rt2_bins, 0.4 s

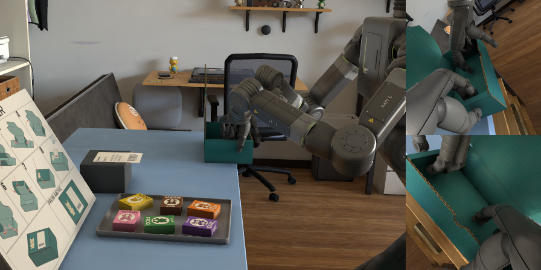R 429 -60 882, -8 -4 -100, 94 32 -9, 89, tips 15 -5 125, 24 98 126, 6 99 125, -10 40 66, -21 40 59. L 448 94 909, 1 -11 -99, -21 97 -11, 5, tips 15 -39 122, 23 -58 124, 6 -60 123, -10 -43 56, -22 -41 51. Base. Camera 517 1486 1341, 2 -96 -27, -100 -3 3

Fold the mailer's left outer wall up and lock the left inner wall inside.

0 128 128 128 128 128 128 9 128 128 128 128 128 128 128 128 128 128 128 128 128 128 128 128 128 122 157 132 141 254 128 130 129 129 126 129 128 127 128 128 128 128 128 128 128 128 128 128
